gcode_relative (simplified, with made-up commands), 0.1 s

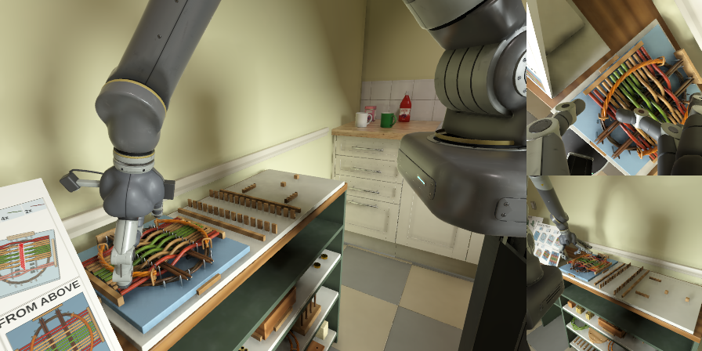R 651 122 106, 27 -8 -96, 37 -91 18, 52, tips 0 -63 177, 30 122 160, 0 13 157, -30 116 164. Base. Camera 309 518 390, 20 -93 -31, -98 -20 -4

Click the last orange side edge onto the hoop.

G91 G1 X-2.9 Y1.0 Z-0.1 A-0.7 B-0.1 C-2.0 S37.9
M100 (index) 0.0 -2.6 2.0
M100 (ring) 0.0 -2.4 1.9
